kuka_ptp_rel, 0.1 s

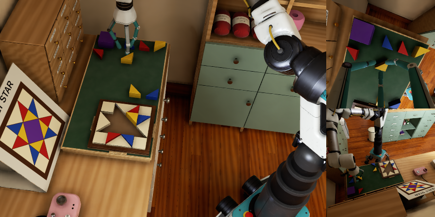R joints 45 117 -80 76 -59 64 9, 202 -774 93, 0 1 -100, -56 83 0, 33, tips 0 -23 200, 20 11 199, -20 12 199. Torso joints 309. Base. Camera 855 156 1165, -43 -44 -79, -77 63 6

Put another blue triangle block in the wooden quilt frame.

PTP_REL {A1 0.37, A2 -0.44, A3 -1.52, A4 -2.03, A5 1.20, A6 0.02, A7 -1.02}
GRIP(33.3)
